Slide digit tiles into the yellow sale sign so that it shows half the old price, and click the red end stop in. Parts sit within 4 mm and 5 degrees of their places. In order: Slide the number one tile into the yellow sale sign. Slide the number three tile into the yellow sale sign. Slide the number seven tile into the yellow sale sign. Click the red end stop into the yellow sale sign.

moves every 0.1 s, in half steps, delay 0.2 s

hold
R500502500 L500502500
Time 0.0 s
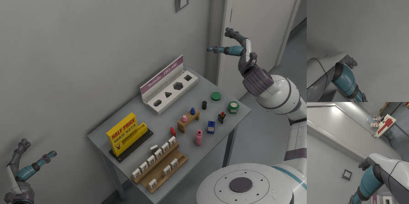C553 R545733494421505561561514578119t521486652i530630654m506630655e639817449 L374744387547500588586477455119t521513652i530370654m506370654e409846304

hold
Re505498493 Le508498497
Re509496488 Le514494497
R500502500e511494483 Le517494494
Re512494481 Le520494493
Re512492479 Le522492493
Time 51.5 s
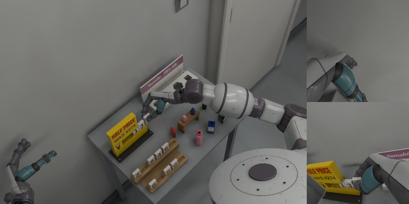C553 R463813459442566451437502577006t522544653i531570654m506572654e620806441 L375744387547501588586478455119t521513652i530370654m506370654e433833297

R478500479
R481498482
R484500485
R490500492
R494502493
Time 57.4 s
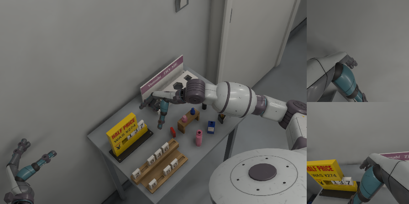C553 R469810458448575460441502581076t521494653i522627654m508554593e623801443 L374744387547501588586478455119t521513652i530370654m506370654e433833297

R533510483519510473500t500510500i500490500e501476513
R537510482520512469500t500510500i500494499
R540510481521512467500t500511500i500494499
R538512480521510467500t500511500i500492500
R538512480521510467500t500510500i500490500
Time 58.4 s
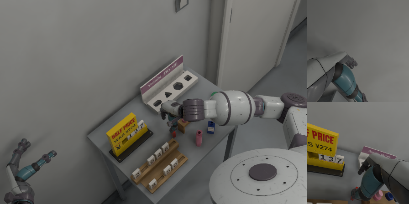C553 R489816451488599498457497590035t522520653i521597655m508554593e617794448 L374744387547501588586478455119t521513652i530370654m506370654e433833297

R513504494507504488500t500505499i501492499m500500498
Rt500501500i500498500m500501500
Rt500503500i500496500
Rt500499500i500502500m500500501
R500500500501500498500i500501500
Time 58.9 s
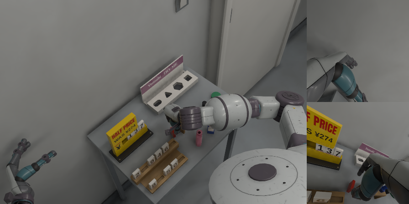C553 R492818450498600504460496592029t521523653i522592655m508555593e614793450 L375744387547501588586478455119t521513652i530370654m506370654e432833297

Rt500499500
hold
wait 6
R498508499
R499520497
R500532496
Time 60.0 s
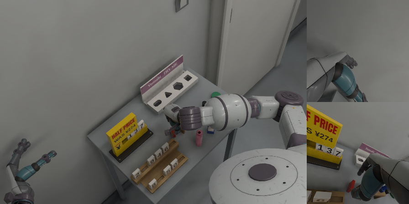C553 R492818450498600504460496592031t521522653i522593655m508554593e613793450 L374744387547501588586478455119t521513652i530370654m506370654e432833297

R501536496
R501534498
R500524500
R500514500
hold
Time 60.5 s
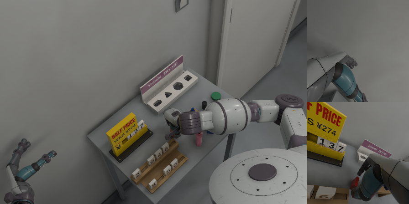C553 R492826449498600504460496592031t521522653i522593655m508554593e615797448 L375744387547501588586478455119t521513652i530370654m506370654e432833297

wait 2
Rt500504500i500496500
Rt500507500i501493500
Rt500510500i501490500
Rt500510500i500494500
Rt500503500i500494500
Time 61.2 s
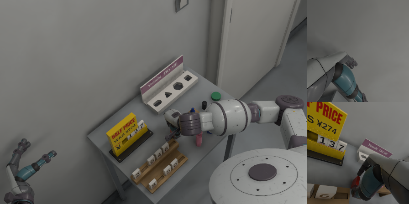C553 R492827449498600504460496592024t521527653i523588655m508554593e615797447 L374744387547501588586478455119t521513652i530370654m506370654e432833297

Ri500496499
Rt500505499i501491498m500500497
Rt501512497i502487497m500499496
R500494500t501514497i502487497m500500496
R500482500t501515497i502486497m500500496
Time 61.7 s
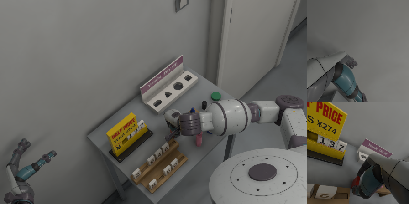C553 R492827449498600504460496592018t521530653i523583655m508554591e615797447 L374744387547501588586478455119t521513652i530370654m506370654e432833297

R497462501500502500500m500500496e487482512
R492444503500504500500m500500496e476476517
R476452518500510500500m500500496
R451488537498522499500
R445524541498524499500m500500496
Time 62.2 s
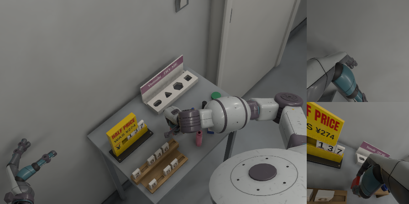C553 R491818450498600504462495592016t521531653i523582655m509554585e610793450 L375744387547501588586478455119t521513652i530370654m506370654e433833297

R461544528501516498500
R484546513503508499500e488514493
R499536504502504501500t502514497m500501498
R502520501
hold
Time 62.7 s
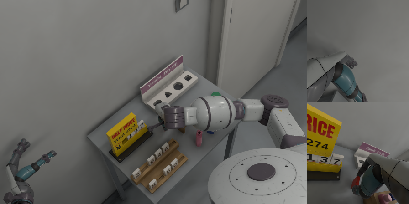C553 R482825457500600503475497597016t521531653i523582655m509554580e600798449 L374744387547501588586477455119t521513652i530370654m506370654e433833297

hold
hold
hold
hold
hold
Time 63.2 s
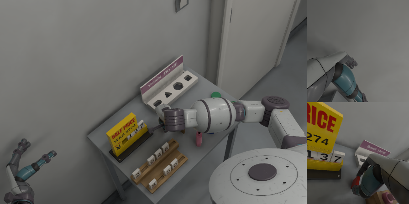C553 R482827457499600504476496597017t521531653i523582655m509555579e601798449 L374744387547501588586477455119t521513652i530370654m506370654e433833297

hold
Rt501507499i501493499
Rt499500500i500499500
Rt500499500i500501500
hold
Rt500499500i500501500
hold
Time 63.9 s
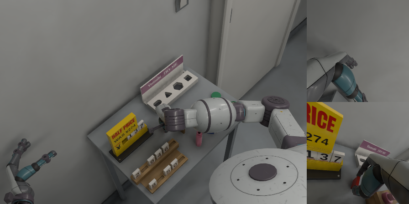C553 R482827457499600504476496597020t521529654i523585655m509555579e601798449 L374744387547501588586478455119t521513652i530370654m506370654e433833297

Rt500495500i499505500m500500501
Rt501493499i499508499m500499507
Rt501493499i499509499m500500507
Rt500496500m500500508
Ri500502500m500500507
Rm500500506
Rm500500504
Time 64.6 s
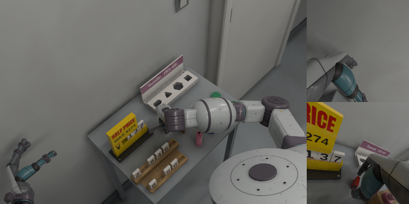C553 R482827457499600504476496597032t521521653i521594654m509555587e601798449 L374744387547501588586478455119t521513652i530370654m506370654e433833297

hold
hold
R500484500
R499468502500498500500
R498458506497494503500
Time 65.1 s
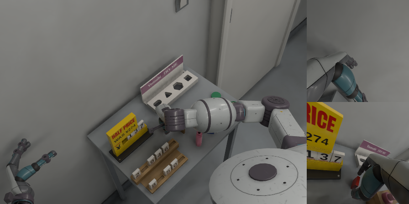C553 R482826457499600504476496597033t521521653i522594655m509554593e601798449 L374744387547501588586477455119t521513652i530370654m506370654e433833297

R500460506492488503500
R502474507492486503500
R502490505492488503500
R501500503
hold
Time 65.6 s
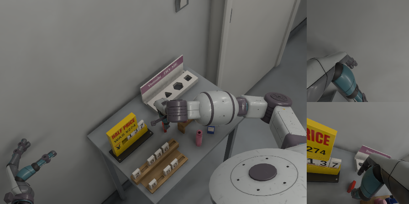C553 R482818458497600499467500594033t521521653i522594655m509554593e603795450 L375744387547501588586478455119t521513652i530370654m506370654e433833297

R498500499499500502500
hold
hold
hold
Rt500497501i500505501m500500505
Rt500486502i501515502m499505525
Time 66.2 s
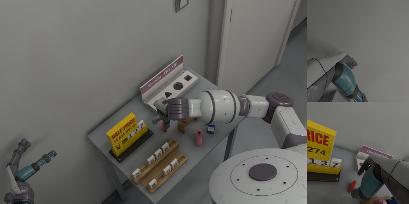C553 R482818458496600497466501594033t521521653i522594655m509554593e604795450 L375744387547501588586478455119t521513652i530370654m506370654e433833297

Rt500474500i504524501m497531551
Rt500471498i506527498m497558552
Rt500479497i507517498m499567532
Ri505510498m500545510
Ri502504499m500522501
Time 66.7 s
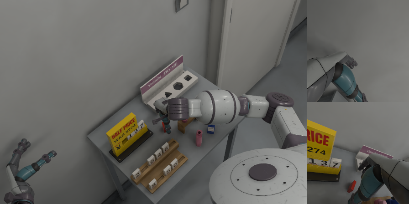C553 R482818458496600497466501594107t521489653i528626655m505608654e604795450 L374744387547501588586478455119t521513652i530370654m506370654e433833297

hold
hold
R499500502497494501500t500506502i500498501m500499500
R500500504494488504500t500510502i500495501m500495500e520492504
R501502509489482506500t500512501i500492501m500492500
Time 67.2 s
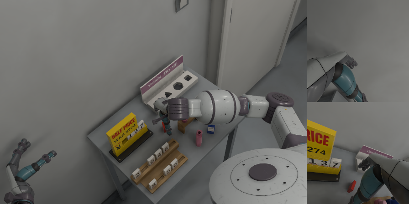C553 R482818458495600497465501594119t521487652i530629654m505630655e604795450 L374744387547501588586478455119t521513652i530370654m506370654e433833297

R500502511484476507500t500511500i500491500m500490500
R500500511481470510500t500509500i500490500m500489500
R501500513480468512500t500509500i500490500m500489500
R499500513480468512500t500510500i500490500m500489500
R499500514480468512500t500510500i500490500m500489500
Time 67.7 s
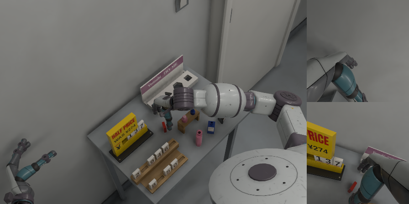C553 R482818460491598480442511581085t521506654i530612655m506613655e613793450 L374744387547501588586478455119t521513652i530370654m506370654e432833297

R498502512480466514500t500509500i500490500m500489500
R499502513478466513500t500509500i500489500m500490500
R499502513479468511500t500508500i500489500m500490500
R498502512480468512500t500508500i500489500m500489500
R497502514480468512500t500509500i500489500m500489500
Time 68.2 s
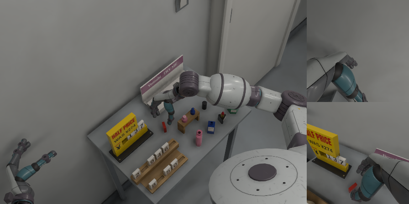C553 R481818462491592462422516560057t521519654i530596655m506598655e617793449 L375744387547501588586478455119t521513652i530370654m506370654e432833297

R497502514479468511500t500509500i500489500m500489500
R496502511479468511500t500510500i500494500m500494500
R496502511480468512500t500504500i500495500m500494500
R496502511481468510500t500505500
R496502511479468509500t500503499i500496499m500497499
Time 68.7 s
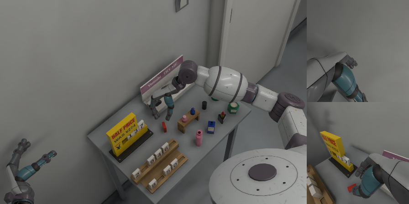C553 R480818464495583445406515531031t521532654i530583655m506584655e612795449 L374744387547501588586477455119t521513652i530370654m506370654e432833297

R496502511479468509500i500500499m500500499e447502505
R494504510481468510500i500501500
R495504509481466510500
R495504509481466510500
R495500509482468508500
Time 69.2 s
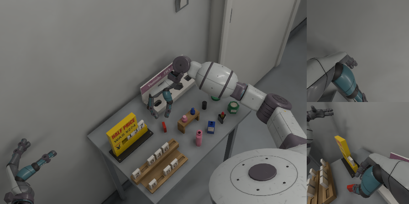C553 R480819466507572431400509500026t521535653i530582655m506582654e597797450 L375744387547501588586478455119t521513652i530370654m506370654e432833297

R495502509483472506500
R495502507487478506500
R499502504492484503500
R500500500
hold
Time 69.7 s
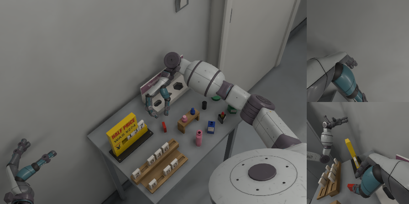C553 R479819468518563425403500477026t521535653i530582655m506582654e582796450 L374744387547501588586477455119t521513652i530370654m506370654e432833297

R500500500500500500500
hold
hold
hold
hold
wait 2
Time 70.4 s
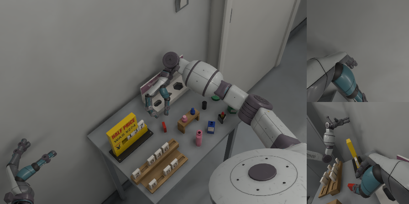C553 R479818468519563425403500476026t521535653i530582655m506582654e581796450 L374744387547501588586478455119t521513652i530370654m506370654e432833297

hold
R501512492500498500500
R503524482500496500500
R507534471
R509534467500498500500
R510534469
R507526477
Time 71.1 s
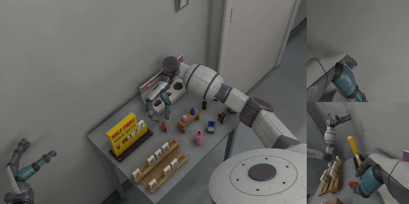C553 R480825463520563425404500474026t521535653i530582655m506582654e584800448 L374744387547501588586477455119t521513652i530370654m506370654e432833297

R503516486
hold
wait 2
R503500499t500502500i500496500m500497500
R503500497t500503500i500495500m500496500
Ri500494500m500496501
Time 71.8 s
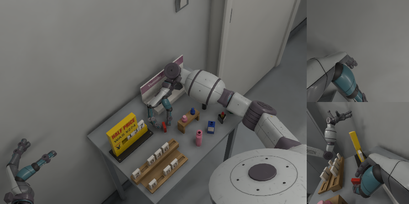C553 R481828459520563425404500474026t521535653i530581655m506582654e586803446 L374744387547501588586478455119t521513652i530370654m506370654e432833297

Rt500503501i500494500m500496501
Rt500503501i500494500m500495500
R500498500t500504500i500494499m500494499
R500486500t500506500i500494500m500494500e503488508
R500468500t500506500i500495500m500495500
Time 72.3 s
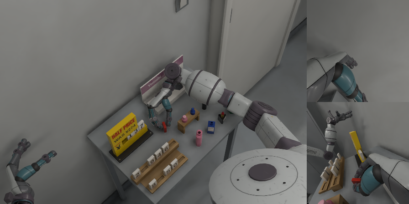C553 R482828459520563425404500474013t522540654i530572655m506574655e587803446 L374744387547501588586478455119t521513652i530370654m506370654e432833297

R499444502500506500500t500502499i500499499m500500499
R495432502500512500500t501513495i500492496m501497497
R492448505500524500500t502524490i500485493m501493496
R489476506499534502500t503531487i499480491m501490495
R489494506499540502500
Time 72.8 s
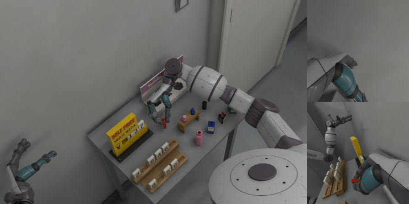C553 R481816459516563424402500479008t522542653i530570654m506571654e591800448 L374744387547500588586478455119t521513652i530370654m506370654e433833297

R488496508499542502500t503529489
R487498506499542502500m500490496
R487498506499540502500
R488496504499540502500e559508486
R487496506501542503500
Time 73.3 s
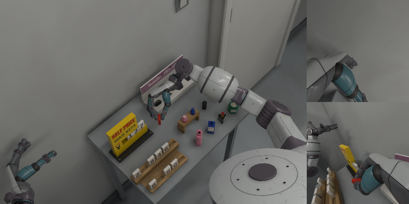C553 R476814461489563423401500514006t521544653i528570654m506571654e605804445 L375744387547500588586478455119t521513652i530370654m506370654e433833297

R488498504502542501500
R488498504499542502500
R486498503499540502500
R486500503502540501500
R486496503502540501500
